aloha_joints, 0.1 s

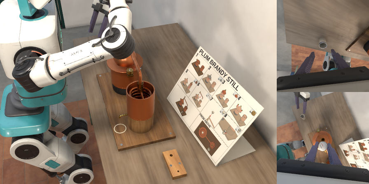R joints 111 13 -69 93 -73 97 22, 392 50 405, 13 27 -95, 90 -43 0, 36. L joints 94 81 -104 95 -68 100 -132, 301 419 131, -42 -28 -87, 56 -83 0, 68. Torso joints 304. Base. Camera 232 -1089 1053, 15 72 -67, 98 -21 -1
[1.636, 1.415, -1.813, 1.666, -1.192, 1.747, -2.296, 0.53, 1.944, 0.229, -1.207, 1.618, -1.277, 1.688, 0.389, 0.28, 0.304, 0.000, 0.000, 0.000]

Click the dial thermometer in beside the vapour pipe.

[1.636, 1.415, -1.813, 1.666, -1.192, 1.747, -2.295, 0.53, 1.941, 0.215, -1.213, 1.605, -1.285, 1.681, 0.386, 0.00, 0.304, 0.000, 0.000, 0.000]
